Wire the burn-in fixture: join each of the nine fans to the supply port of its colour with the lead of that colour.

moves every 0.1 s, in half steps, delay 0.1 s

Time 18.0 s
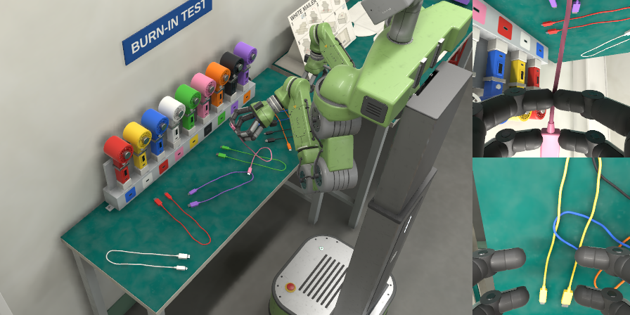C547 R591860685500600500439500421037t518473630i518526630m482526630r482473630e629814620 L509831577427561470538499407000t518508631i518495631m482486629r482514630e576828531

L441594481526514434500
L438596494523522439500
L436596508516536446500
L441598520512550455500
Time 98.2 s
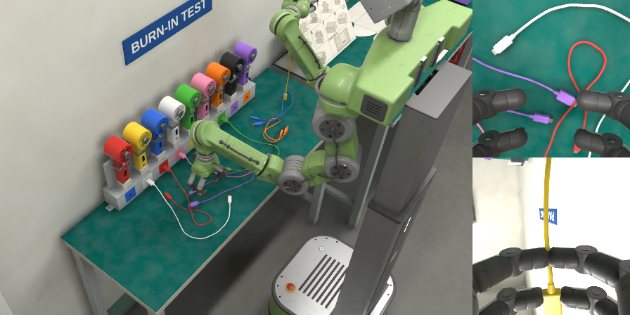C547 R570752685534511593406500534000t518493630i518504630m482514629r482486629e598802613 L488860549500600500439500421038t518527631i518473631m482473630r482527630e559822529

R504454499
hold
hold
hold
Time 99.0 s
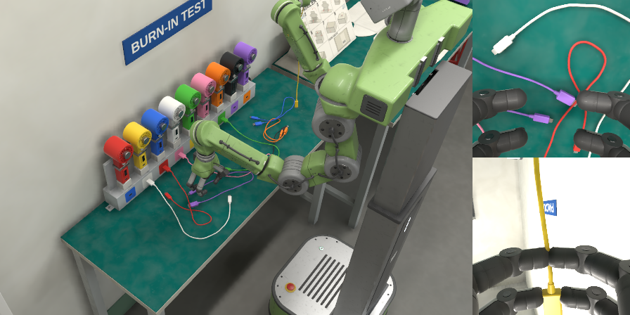C547 R570746684534511594406500534000t518493630i518504630m482514629r482486629e596799613 L488860549500600500439500421038t518527631i518473631m482473630r482527630e559822529

hold
hold
hold
hold
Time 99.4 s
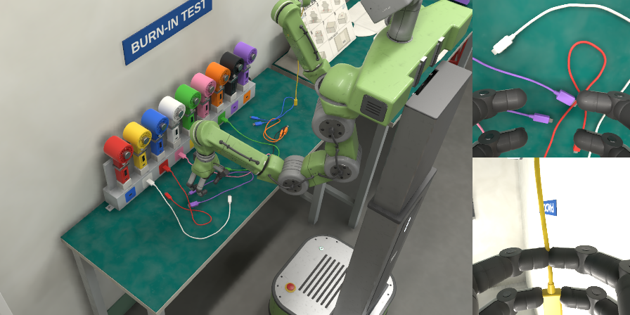C547 R571746685533511594406500534000t518493630i518504630m482514629r482486629e596800614 L488860549500600500439500421038t518527631i518473631m482473630r482527630e559822529

B500504500
B500512500
B500522500
B500531500
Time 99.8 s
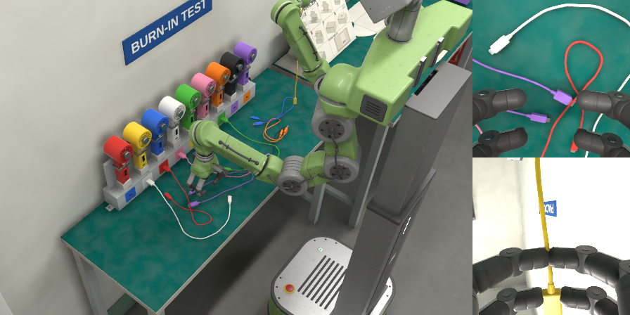C547 R569747683533511594406500534000t518493630i518504630m482514629r482486629e593800610 L486860546499600500439499421038t518527631i518473631m482473630r482527630e556822526

B500539500
B500545500
B499551500
B499555500
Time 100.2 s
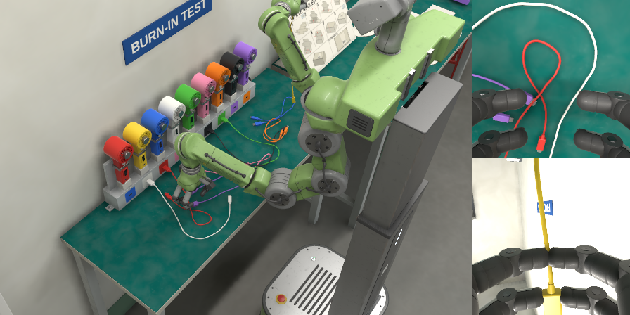C547 R558746669533511594406500534000t518493630i518504630m482514629r482486629e585800599 L476860533500600500439500421038t518527631i518473631m482473630r482527630e548822515

B500559500
B500561500
B499562500
B499561501
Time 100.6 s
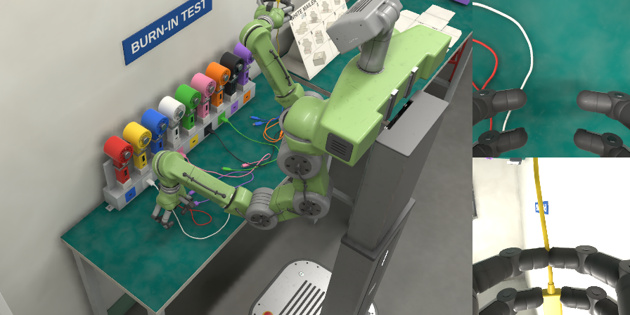C547 R541746646534511594406500534000t518493630i518504630m482514629r482486629e567800575 L459860510500600500439500421038t518527631i518473631m482473630r482527630e530822490

R504498497 B500559501
B500556500
B500552500
B500546500
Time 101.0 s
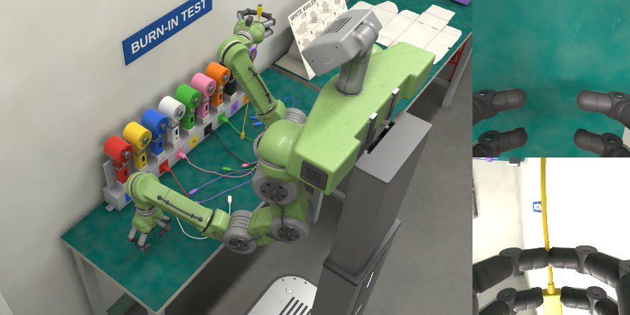C547 R528746628533511594406500534000t518493630i518504630m482514629r482486629e556800560 L446860492500600501439500421038t518527631i518473631m482473630r482527630e518822475

B500539500
B499531500
B499523500
B500514500
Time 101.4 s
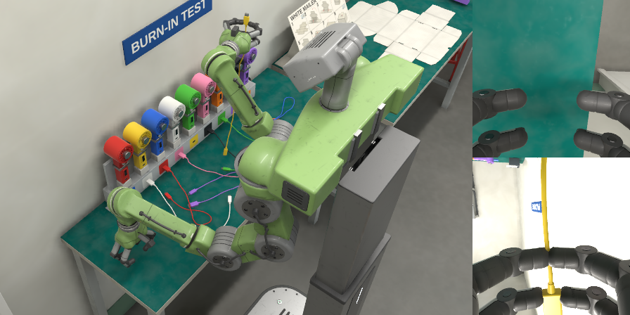C547 R518746615533510594406500534000t518493630i518504630m482514629r482486629e544800544 L436860479500600501439500421038t518527631i518473631m482473630r482527630e507822460

hold
hold
hold
hold
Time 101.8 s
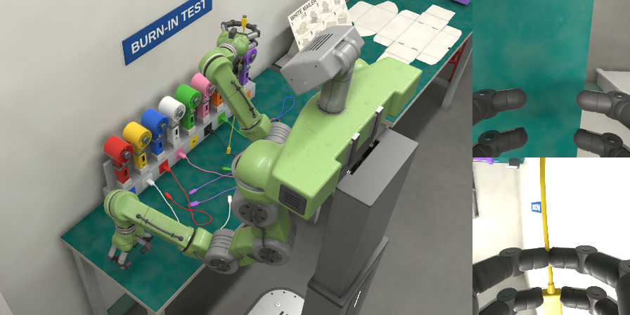C547 R518746615533511594406500534000t518493630i518504630m482514629r482486629e543800543 L435860479500600500439500421038t518527631i518473631m482473630r482527630e506822459

hold
hold
hold
hold
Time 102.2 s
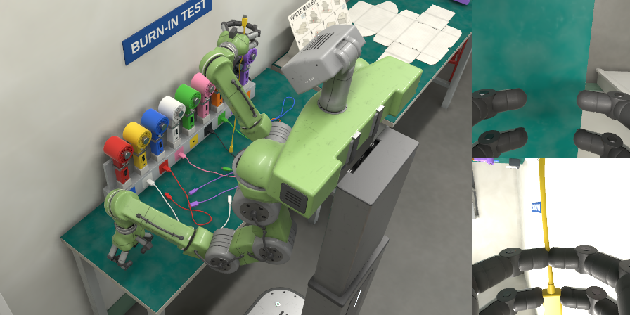C547 R517746614533511594406500534000t518493630i518504630m482514629r482486629e543800543 L435860478500600500439500421038t518527631i518473631m482473630r482527630e506822459

hold
hold
R497500482
R484498462
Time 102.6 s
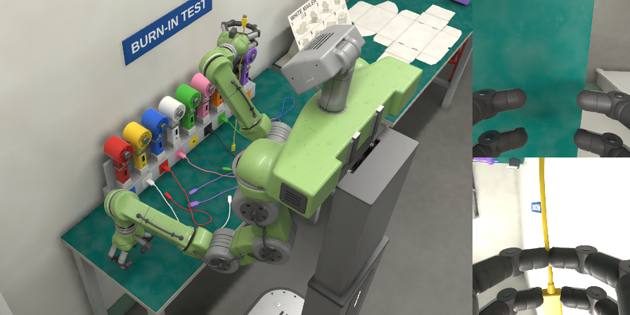C547 R517746613533511594406500534000t518493630i518504630m482514629r482486629e543800542 L435860478500600500439500421038t518527631i518473631m482473630r482527630e506822459

R474498448
R469498445502500500500
R468498443
R466500441504500499500
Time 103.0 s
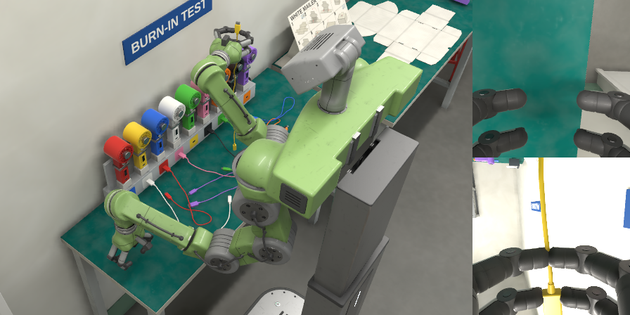C547 R510746602533510594406500533000t518493630i518504630m482514629r482486629e539798537 L435860478500600500439500421038t518527631i518473631m482473630r482527630e506822459

R460500432506500497500
R454502423509500496500
R451500418515500495500
R449500416519500494500
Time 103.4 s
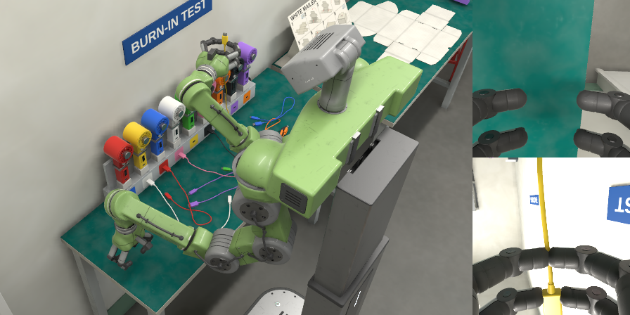C547 R500746586533502594406500533000t518493630i518504630m482514629r482486629e535797529 L435860478500600500439500421038t518527631i518473631m482473630r482527630e506822459

R455502427521500494500
R466506439521500494500
R473532446523500491500
R480564449525500491500
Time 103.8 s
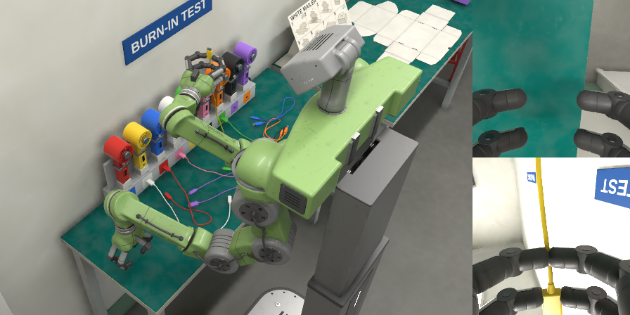C547 R492747573533488594406500533000t518493630i518504630m482514629r482486629e534798525 L435860478500600500439500421038t518527631i518473631m482473630r482527630e506822459

R496600458523498491500
R517620472517496495500e562564502
R544624487504492499500e579562509
R567620499491488504500e592556511
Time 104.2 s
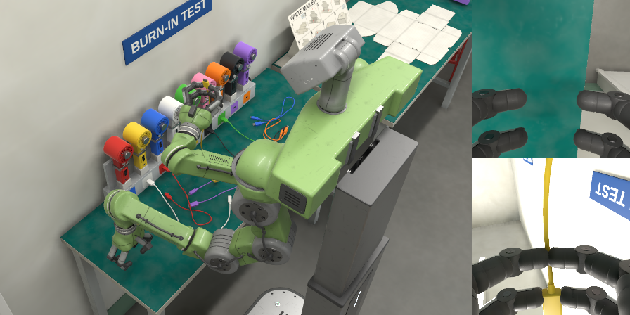C547 R493772565528473592404500529000t518493630i518504630m482514629r482486629e547813523 L435860478500600500439500421038t518527631i518473631m482473630r482527630e506822459

R576616503479484506500e600548513
R577612507469482508500
R572608516461484508500
R566608526455490509500
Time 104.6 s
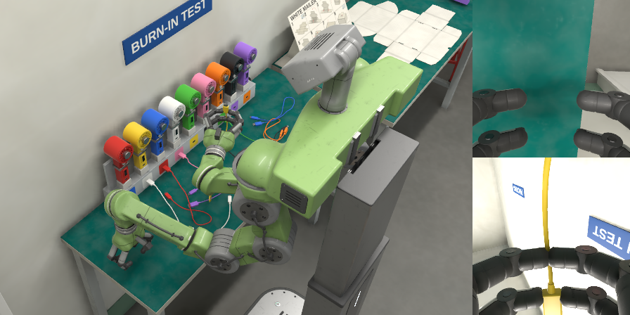C547 R508796567516493598401500516000t518493630i518504630m482514629r482486629e569822527 L435860478500600500439500421038t518527631i518473631m482473630r482527630e506822459

R554604538445494509500
R542600549436496508500
R530594557432498507500
R516592560430498508500
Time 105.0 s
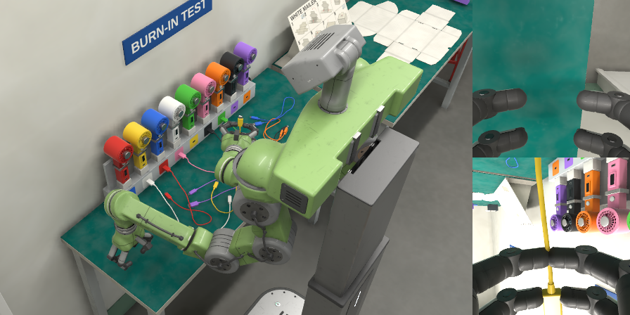C547 R517817574512529595401500513000t518493630i518504630m482514629r482486629e579824530 L435860478500600500439500421038t518527631i518473631m482473630r482527630e506822459

R502590561428492508500
R489590557428486506500
R478590553431478503500
R467588549435468501500
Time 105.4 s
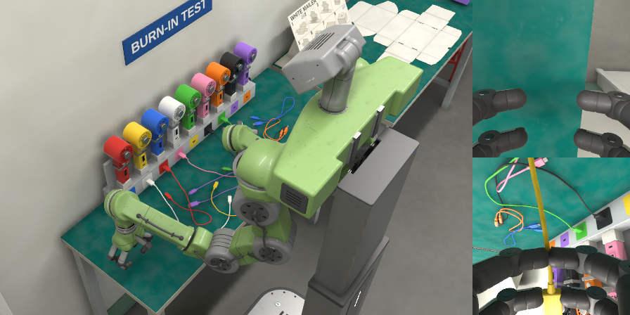C547 R516838586505573568400501506000t518493630i518504630m482514629r482486629e581827533 L435860478500600500439500421038t518527631i518473631m482473630r482527630e506822459

R460590547443456499500
R457590543452446495500
R457590541462438493500
R455592539472434491500
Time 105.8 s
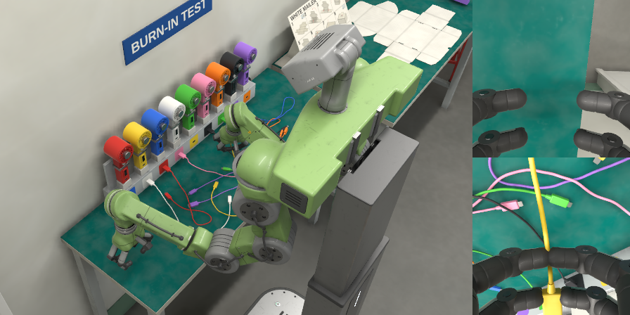C547 R506861596490595530406501467000t518493630i518504630m482514629r482486629e573830540 L435860478500600500439500421038t518527631i518473631m482473630r482527630e506822459

R454594537480430492500
R456590537486430492500
R456572535493444495500
R458552533498462498500
